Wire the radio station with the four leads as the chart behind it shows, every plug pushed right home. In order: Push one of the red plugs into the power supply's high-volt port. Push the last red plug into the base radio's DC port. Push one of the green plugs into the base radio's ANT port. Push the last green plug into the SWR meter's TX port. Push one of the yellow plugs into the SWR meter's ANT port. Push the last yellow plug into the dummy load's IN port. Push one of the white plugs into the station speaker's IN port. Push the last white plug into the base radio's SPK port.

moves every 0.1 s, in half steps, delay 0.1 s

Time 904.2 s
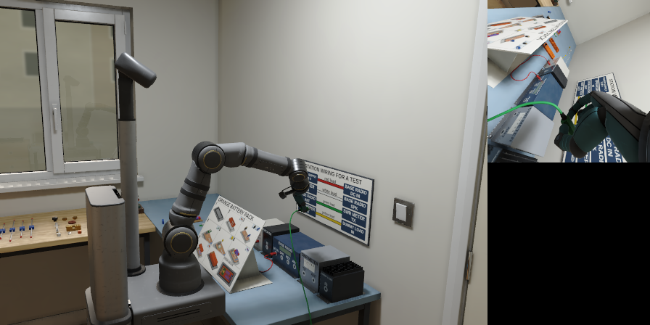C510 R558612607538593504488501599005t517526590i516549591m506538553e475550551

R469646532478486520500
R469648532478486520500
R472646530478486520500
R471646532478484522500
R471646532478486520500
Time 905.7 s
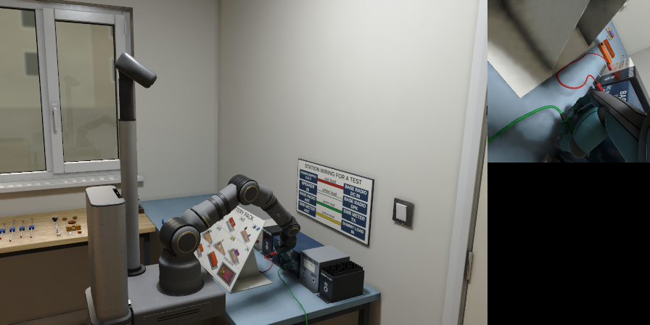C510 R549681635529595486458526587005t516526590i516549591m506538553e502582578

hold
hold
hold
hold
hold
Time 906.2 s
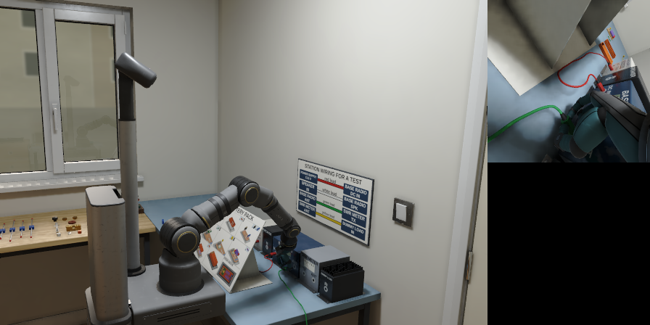C510 R549681635530594487457526587005t516526590i516549591m506538553e502583578

hold
hold
hold
hold
hold
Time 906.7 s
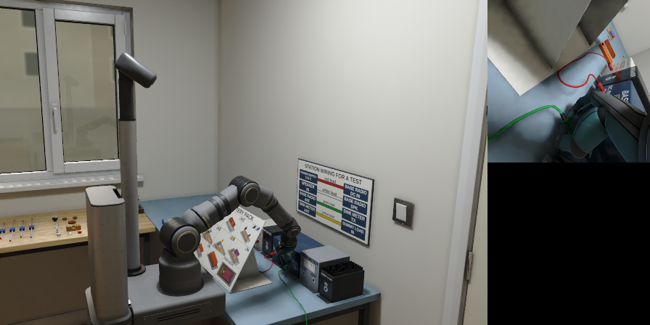C510 R549681635530594487457526587005t516526590i516549591m506538553e502583578

hold
hold
hold
hold
hold
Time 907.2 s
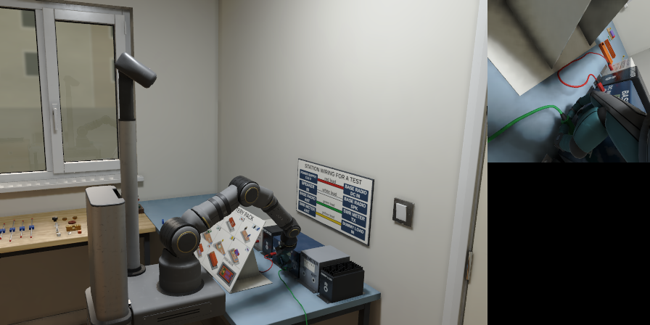C510 R549681635530594487457526587005t516526590i516549591m506538553e502583578

Rt500509497i501492496
hold
hold
hold
hold
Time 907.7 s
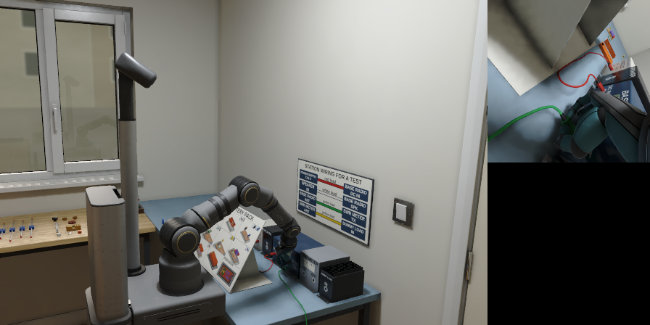C510 R549681635530594487457526587005t515526590i517549591m506538553e502583578

hold
hold
hold
hold
hold
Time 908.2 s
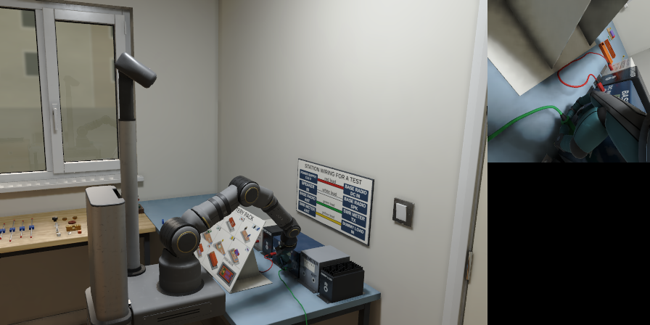C510 R549681635530594487458526587005t515526590i517549591m506538553e502583578

R499466490506498498500
R498430480512498497500e483442467
R495392467519498493500e472414444
R493370461521498492500
R493360459521498490500
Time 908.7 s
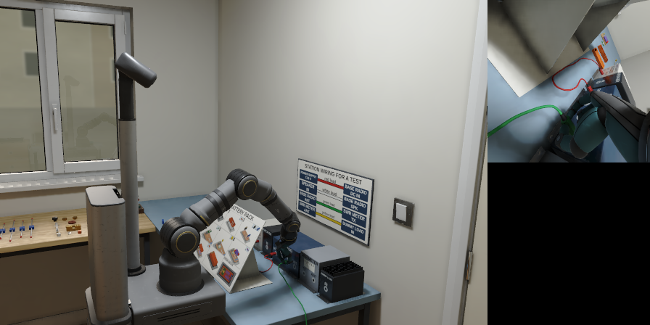C510 R548671633532594493457521588005t515526590i517549591m506538553e501576573

R495356459519498487500
R499354462517498483500
R503354464516500481500
R505354464514500477500
R507356464514500475500
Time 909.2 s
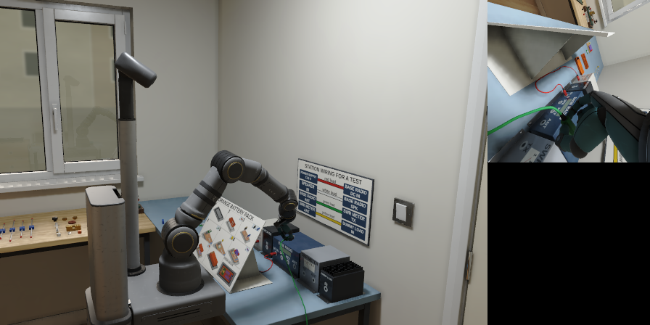C510 R548642626542591505458514590005t515526590i517549591m506538553e489559559

R507356464512500475500
R507356466512500475500
R507356466512500475500
R507354466512500475500
R507354466514500475500
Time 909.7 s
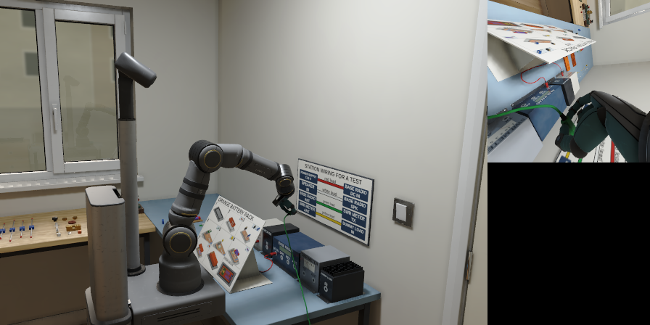C510 R550613619557581513461513591005t515526590i517549591m506538553e473550552

R509356467514500475500
R508360469512500475500
R508366473512500477500t502509496
R506382478510500481500
R503402484507500485500
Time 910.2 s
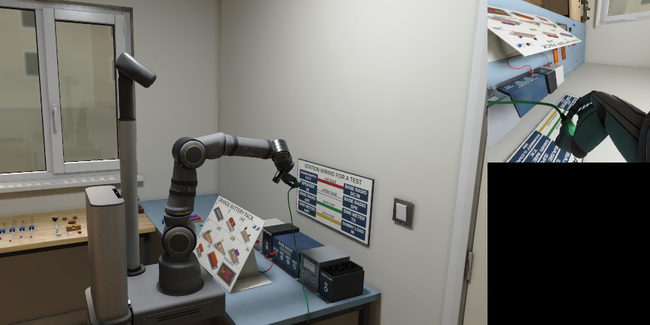C510 R552585614570569520463512592005t516526590i517549591m506538553e461547548

R503418488505500488500
R505426492505500490500
R504428494505500490500
R504428494505500490500
R502428494505500490500
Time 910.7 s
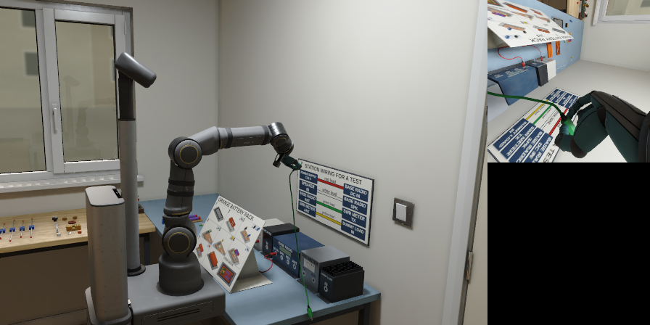C510 R552568612575562522463511592005t516526590i517549591m506538553e458546548

R502432496505500492500
R502450496
hold
hold
hold
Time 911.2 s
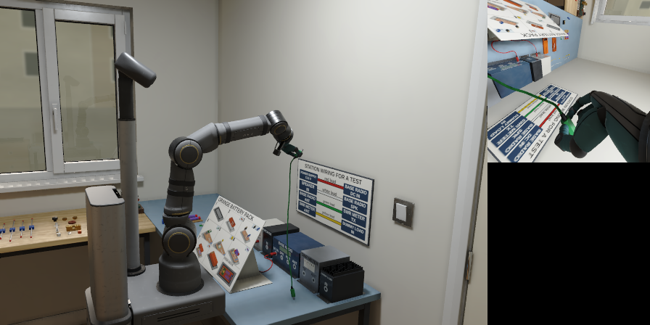C510 R553558611578558524464511593005t516526590i517549591m506538553e458546548

hold
R502500500
hold
hold
R504500502
